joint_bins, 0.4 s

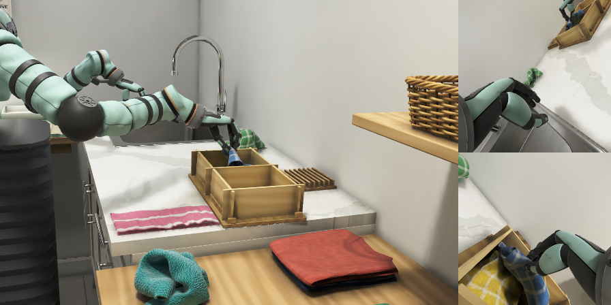R joints 41 48 -44 94 24 -69 80, 610 -267 105, 41 -15 -90, 91 -4 42, 1, tips 10 29 105, 18 41 105, 3 43 106. L joints 16 33 -14 127 58 -93 43, 439 180 123, 19 -8 -98, -90 38 -21, 25, tips 13 -20 104, 18 -58 105, 3 -58 105. Torso joints 361. Base. Camera 167 -1450 443, 33 90 -27, 94 -34 3

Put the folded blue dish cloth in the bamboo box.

125 128 128 131 126 127 129 0 128 128 128 128 128 128 128 128 128 128 128 128 128 128 128 128 80 128 128 128 128 128 128 128 128 128 128 128 128 128
